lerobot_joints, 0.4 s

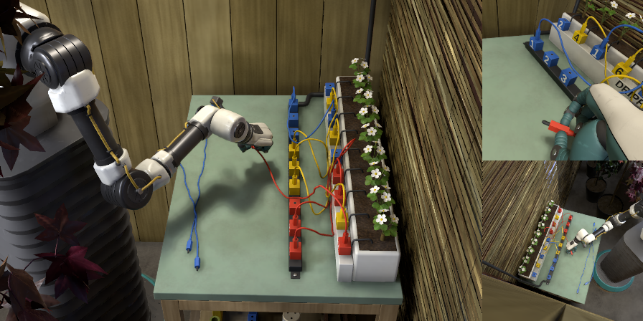R joints -2 20 103 20 -57 29, 468 -311 68, 14 29 -95, 95 -32 4, 1, tips 18 34 106, 18 57 108, 6 45 63, -10 42 56, -22 42 51. Torso joints 439. Base. Camera -593 -1267 1242, 55 52 -65, 66 -75 -4
{"j1.pos": -1.8, "j2.pos": 20.4, "j3.pos": 102.6, "j4.pos": 19.8, "j5.pos": -57.0, "j6.pos": 29.0, "grip.pos": 2, "thumb_x.pos": 18.0, "thumb_y.pos": 34.3, "thumb_z.pos": 106.1, "index_x.pos": 18.4, "index_y.pos": 56.9, "index_z.pos": 108.0, "middle_x.pos": 6.4, "middle_y.pos": 44.7, "middle_z.pos": 62.8, "ring_x.pos": -10.3, "ring_y.pos": 42.2, "ring_z.pos": 56.0, "little_x.pos": -21.9, "little_y.pos": 42.2, "little_z.pos": 51.1, "t1.pos": 438.6, "forward.pos": 0.0, "left.pos": 0.0, "turn_left.pos": 0.0}

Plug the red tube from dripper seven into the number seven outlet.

{"j1.pos": -5.1, "j2.pos": 25.7, "j3.pos": 116.6, "j4.pos": 4.5, "j5.pos": -70.2, "j6.pos": 18.6, "grip.pos": 0, "thumb_x.pos": 20.1, "thumb_y.pos": 52.4, "thumb_z.pos": 95.1, "index_x.pos": 22.4, "index_y.pos": 40.7, "index_z.pos": 96.9, "middle_x.pos": 6.4, "middle_y.pos": 44.4, "middle_z.pos": 62.6, "ring_x.pos": -10.5, "ring_y.pos": 42.4, "ring_z.pos": 55.6, "little_x.pos": -21.6, "little_y.pos": 42.2, "little_z.pos": 51.2, "t1.pos": 438.6, "forward.pos": 0.0, "left.pos": -0.2, "turn_left.pos": 0.0}
